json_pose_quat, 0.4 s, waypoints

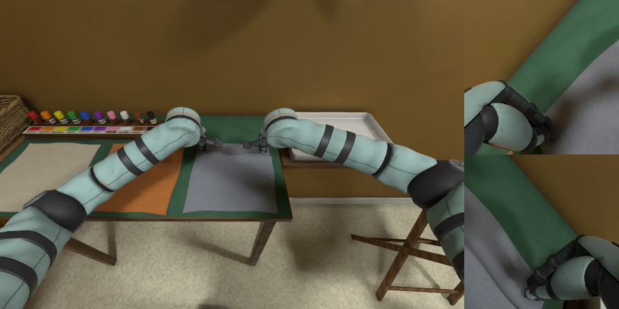R 629 -100 13, 0 -1 -100, 100 0 0, 0, tips 13 35 106, 17 45 106, 4 38 105. L 631 98 15, 0 0 -100, -100 0 0, 0, tips 9 -42 102, 18 -38 104, 3 -51 104. Base. Head 0 34. Camera 215 0 471, 65 0 -76, 0 -100 0
{"right": {"position": [0.629, -0.100, 0.013], "rotation": [0.001, 0.707, 0.707, -0.003], "gripper": 0.000, "thumb": [0.013, 0.035, 0.106], "index": [0.017, 0.045, 0.106], "middle": [0.004, 0.038, 0.105]}, "left": {"position": [0.631, 0.098, 0.015], "rotation": [0.001, 0.708, -0.706, 0.002], "gripper": 0.000, "thumb": [0.009, -0.042, 0.102], "index": [0.018, -0.038, 0.104], "middle": [0.003, -0.051, 0.104]}, "base": [0.000, 0.000, 0.000], "head": [0.002, 0.599]}

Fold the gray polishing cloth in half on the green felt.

{"right": {"position": [0.638, -0.101, 0.010], "thumb": [0.015, 0.059, 0.096], "index": [0.016, 0.031, 0.100], "middle": [0.004, 0.032, 0.102]}, "left": {"position": [0.631, 0.099, 0.021], "rotation": [0.001, 0.708, -0.706, 0.001], "thumb": [0.012, -0.037, 0.105], "index": [0.018, -0.042, 0.105], "middle": [0.004, -0.045, 0.105]}}
